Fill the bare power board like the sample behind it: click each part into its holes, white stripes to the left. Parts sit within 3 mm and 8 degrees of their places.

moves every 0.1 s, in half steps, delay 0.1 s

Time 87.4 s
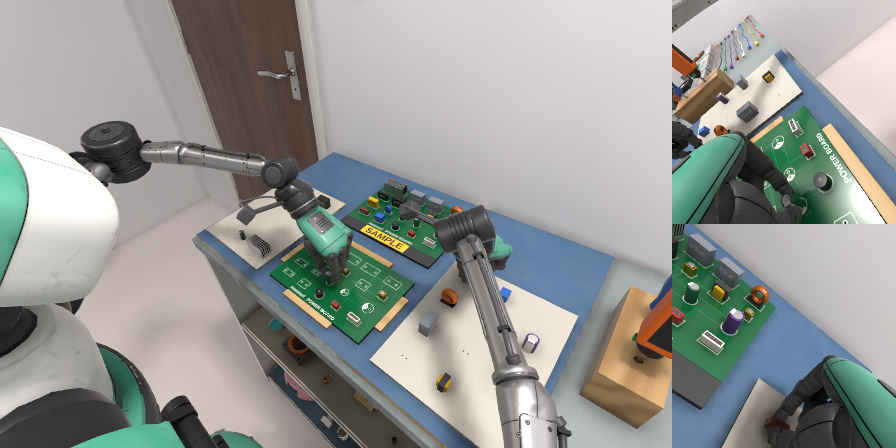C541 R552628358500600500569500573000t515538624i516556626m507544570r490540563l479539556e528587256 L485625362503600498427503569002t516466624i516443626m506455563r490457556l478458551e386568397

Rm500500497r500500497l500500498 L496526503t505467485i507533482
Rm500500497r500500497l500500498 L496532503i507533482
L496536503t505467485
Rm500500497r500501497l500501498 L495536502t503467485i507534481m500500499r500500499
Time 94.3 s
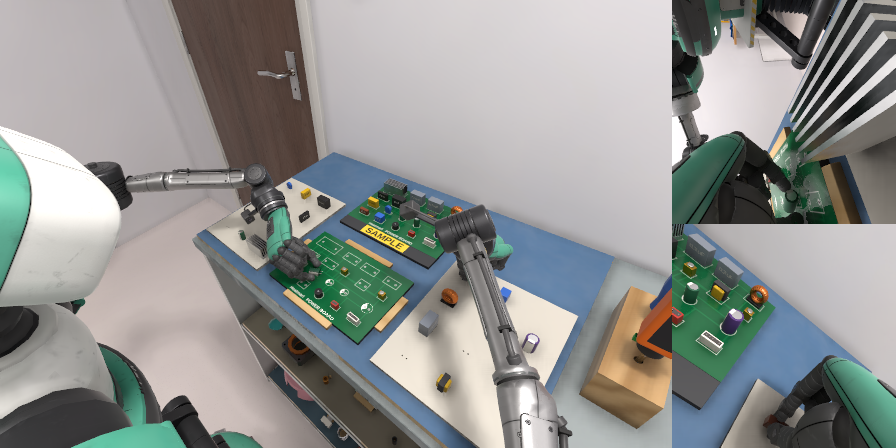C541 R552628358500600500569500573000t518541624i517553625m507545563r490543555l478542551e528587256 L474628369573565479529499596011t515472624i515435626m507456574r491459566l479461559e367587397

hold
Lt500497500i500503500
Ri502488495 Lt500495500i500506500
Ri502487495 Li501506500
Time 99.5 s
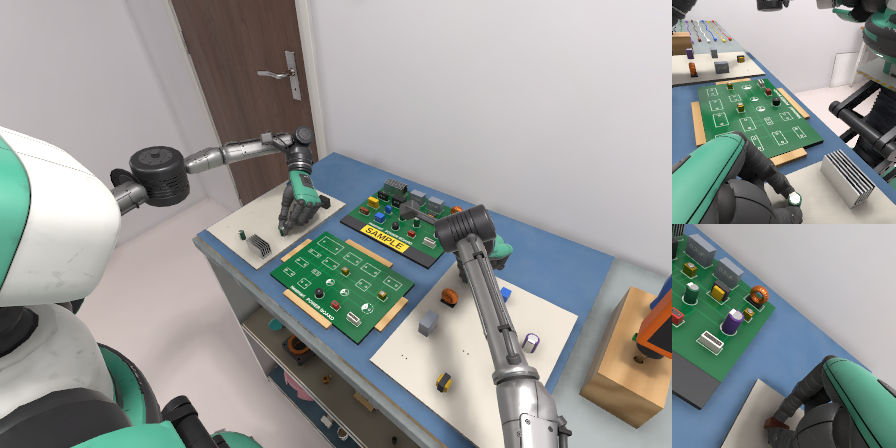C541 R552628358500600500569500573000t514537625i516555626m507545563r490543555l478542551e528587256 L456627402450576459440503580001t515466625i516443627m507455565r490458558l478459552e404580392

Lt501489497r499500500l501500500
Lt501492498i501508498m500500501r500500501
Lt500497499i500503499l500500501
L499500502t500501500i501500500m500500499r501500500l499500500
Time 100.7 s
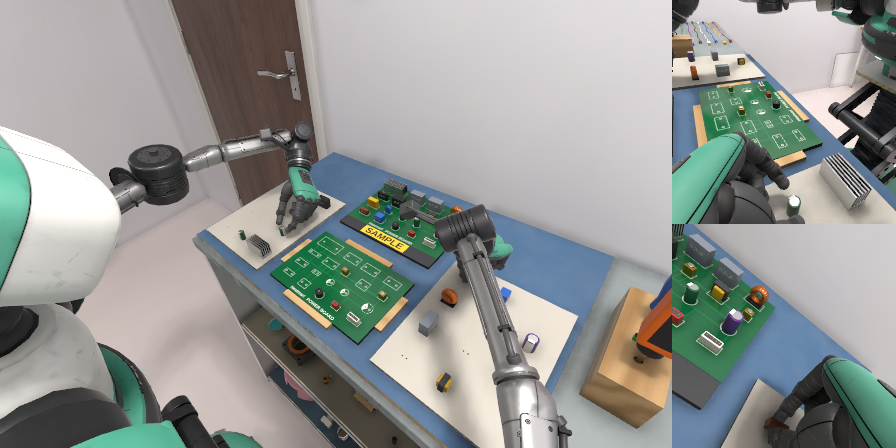C541 R552628358500600500569500573000t514537625i516555626m507545563r490543555l478542551e528587256 L456623402450576459440503580017t515475625i515430624m507457568r490459561l478460556e404579393

L500458500i500504501m500501504r500502504l501500502
L500466500e500476500
L500480500
Lm500499502r500499501l500500502
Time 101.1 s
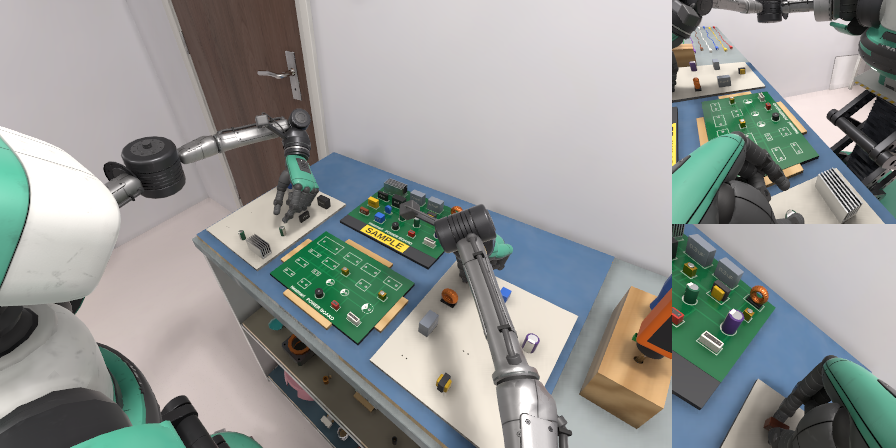C541 R552628358500600500569500573000t514537625i516555626m507545563r490543555l478542551e528587256 L456616402450576459440503580012t515473624i515433625m507458572r490461565l479460558e404574393

Lr500499501
Rt504517495 Lr500499501
L500498500t500501500i500499500m499499501l500501501
R500492500 L505492507504498496500
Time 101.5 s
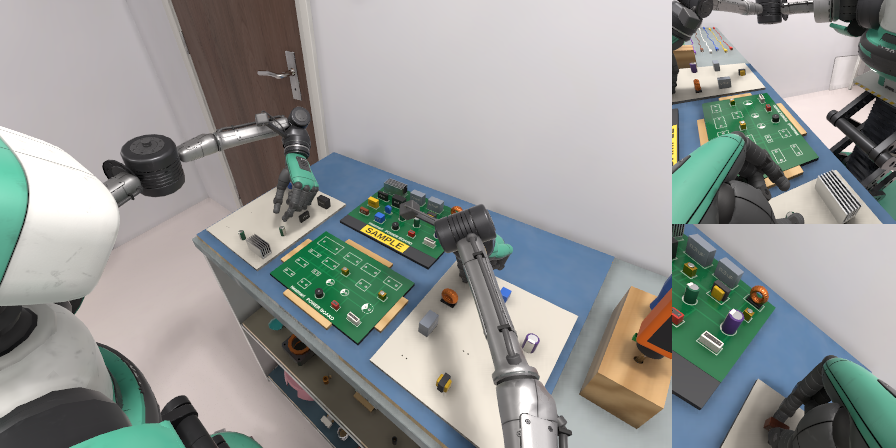C541 R552628358500600500569500573000t514537625i516555626m507545563r490543555l478542551e528587256 L456616402450576459440503580012t515473624i515433625m507457574r490460566l478461560e404574393

R500484500 L513488515512496486500
R499470502 L517494524527490469500
R497460501 L518504527541484454500
R497460501 L517514529552480445500e377470528
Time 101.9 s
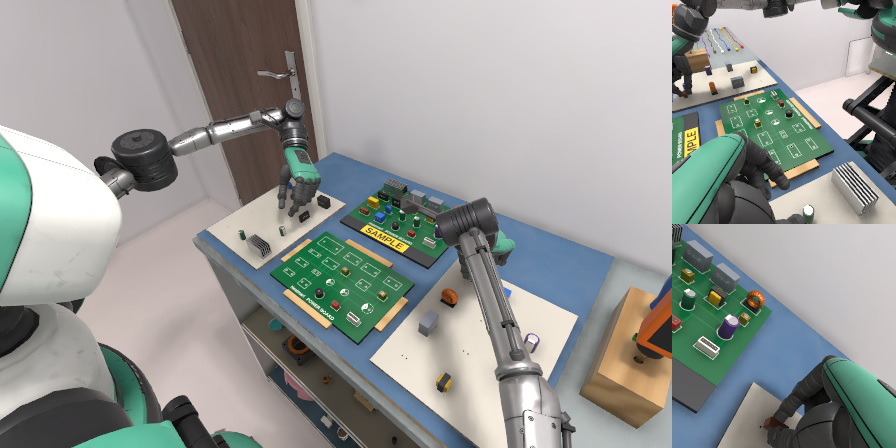C541 R552623358500600500569500573000t514537625i516556626m507545563r490543555l478542551e528586256 L460616407468590471435501576014t515474624i515432625m506457574r490460566l478461560e394571396

R498470499497500501500 L519522525554480446500
L520528523541486458500i500501500
R501496498500500500500 L517528520527492473500
L512518513513496488500
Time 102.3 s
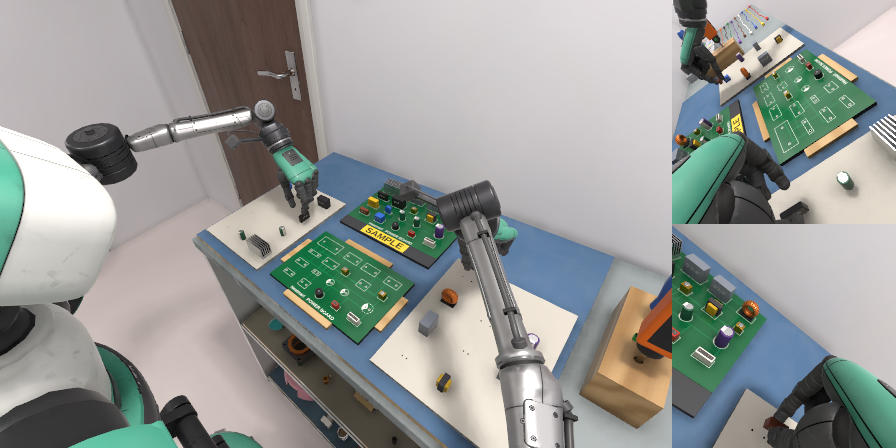C541 R552619358499600499569501573000t514537625i516556626m507545563r490543555l478542551e528584257 L465621413498600498428500569014t515474624i515432625m506457574r490460566l478461560e376569398

L504506504504498496500
hold
hold
R479498503 L502510496t500497500i500502500
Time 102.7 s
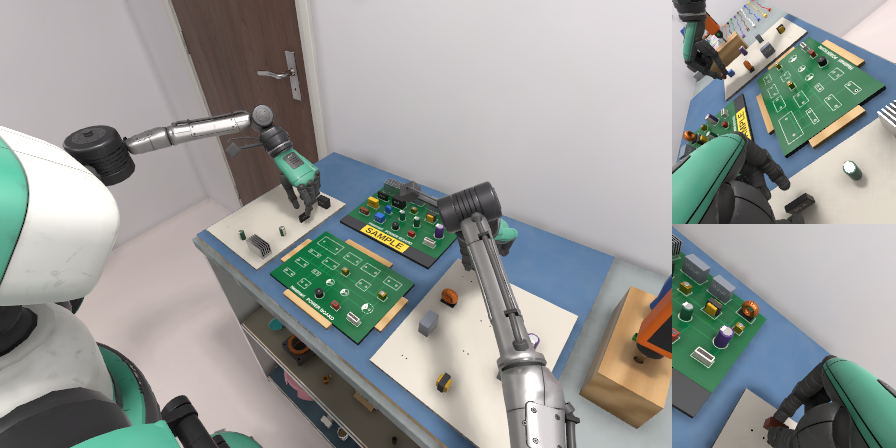C541 R552619358500600500569501573000t514537625i516556626m507545563r490543555l478542551e528584257 L466622414500600500427500568014t515474624i515433625m506457574r490460566l478461560e376570398

R454500506e501494503 L503522495501500498500t500495500i500505500
R419500511 L502524496t500495500
R390498514 L500518500t500495500i500505500
R369498515 L500508500t500496500i500505500
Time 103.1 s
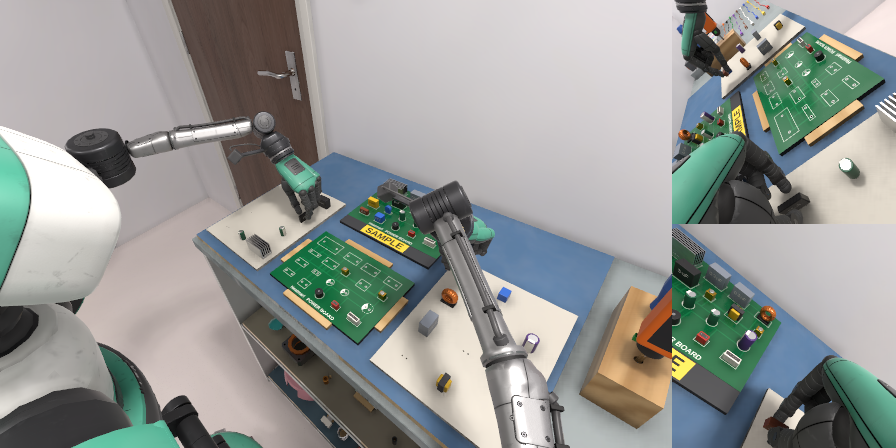C541 R537619360500600500569500573000t514537625i516556626m507545563r490543555l478542551e528584259 L467626413500600500427500568006t515468624i515437625m506457574r490460566l478461560e376571398

R367498516500502500500 Lt500496500i500505500
R367498516e490498555 Lt500496500i501505500
R366500518497502501500e485496566 Lt500495500i501505500
R364500517497502501500e478500574 Lt500495500i501505500
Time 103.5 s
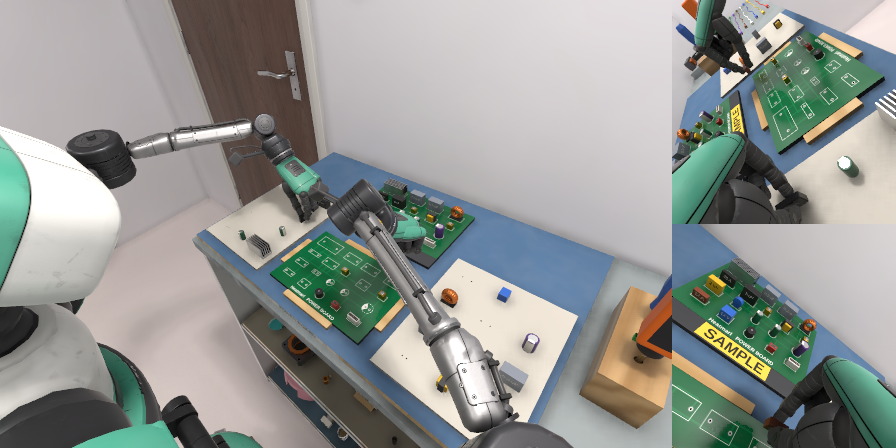C541 R509619364500600499570500572000t514537625i516556626m507545563r490543555l478542551e526584269 L466627413500600500427500568000t515464625i516443626m506457574r490460566l478461560e375572398

R364500517500502500500e469502580 Lt500495500i500506500
R365502515500502500500e462504584 Lt500496498i500505498l501500499
R367502516500504500500e453504588 Lt501491497i501509496m500500497r500500498l501499498
R371510516e444506588 Lt502487495i503513494r500500497l501500497
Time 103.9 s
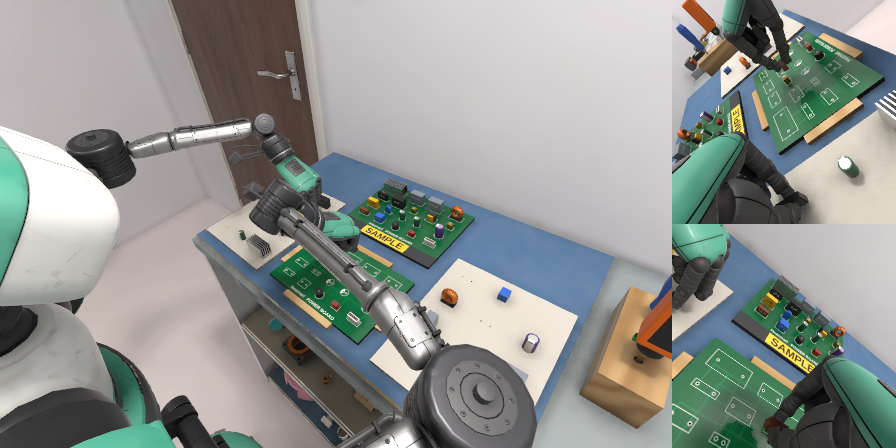C541 R481619368500600499571500570000t514537625i516556626m507545563r490543555l478542551e519585287 L466626413500600500427500568000t515463625i516445626m506456574r490460565l479461559e376572398

R380516516e444494580 Li502512495m501500497l501500497
R414524511500502500500e460484554 Lt501486495i502513495m501500497r500500497l501500497
R453526505e477492529 Lm500500497r500500497
R484518501e491500509 Lm500500497l500500498
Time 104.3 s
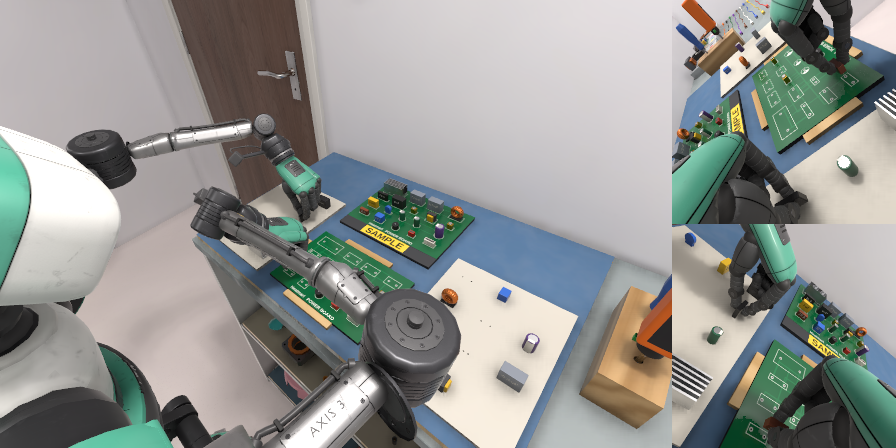C541 R463624370501600499572500569000t514537625i516556626m507545563r490543555l478542551e510583299 L466626413501600500427500568000t515462624i516445625m507456570r491460562l480461556e376572398

Lm500500497r499500497l500500498
Rt502517494
Lt502487495m500500497r500499497l500499498
R500500500
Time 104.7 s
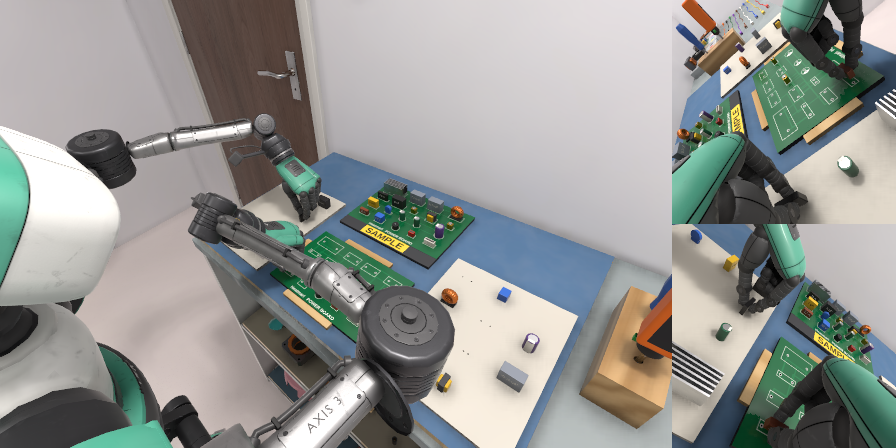C541 R462625370500600499572500569000t514537625i516556626m507545563r490543555l478542551e510584299 L466626413500600500427500568000t515462624i516445625m507456567r490460559l479461553e375572398

R500504500 L500492500m500500497r500499498l500499498
R503506499503502499500 L500482500
R503506499 L500468500
R501506498 L498460499t502487496m500499498r500499499l500499499e498480499
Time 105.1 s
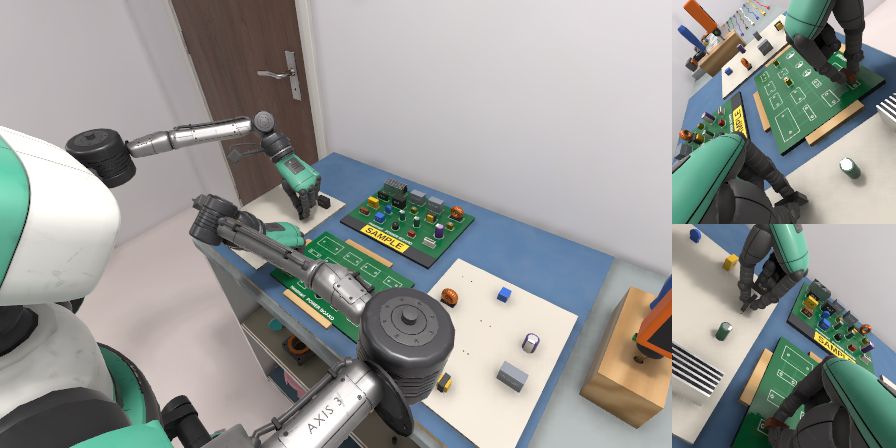C541 R463626370500600501573499569000t514538625i516556626m507545563r490543555l478542551e510584299 L467623413501600500427500568000t515462624i516445625m507456564r490459557l479460552e375571398

R500506500 L498462499
R500506500 L500472500
R500506500 L500484500r499499499
R500508500
